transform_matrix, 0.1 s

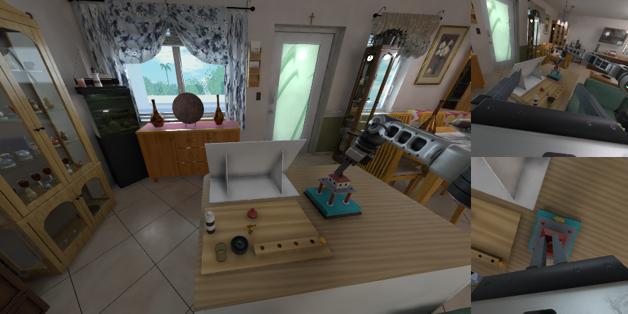R 574 -517 166, 30 17 -94, 48 -88 0, 13. L 361 253 399, 41 -91 -7, -91 -40 -5, 110. Base. Camera 130 -16 493, 88 -16 -45, -18 -98 0
right matrix: 0.825 0.479 0.302 0.574 0.449 -0.878 0.166 -0.517 0.344 -0.002 -0.939 0.166; gripper: 0.013
left matrix: -0.022 -0.913 0.407 0.361 -0.086 -0.403 -0.911 0.253 0.996 -0.055 -0.069 0.399; gripper: 0.110
base: 0.000 0.000 0.000

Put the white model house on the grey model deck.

right matrix: 0.826 0.479 0.299 0.576 0.448 -0.878 0.169 -0.516 0.343 -0.006 -0.939 0.165; gripper: 0.007
left matrix: -0.022 -0.913 0.406 0.362 -0.086 -0.403 -0.911 0.253 0.996 -0.055 -0.070 0.399
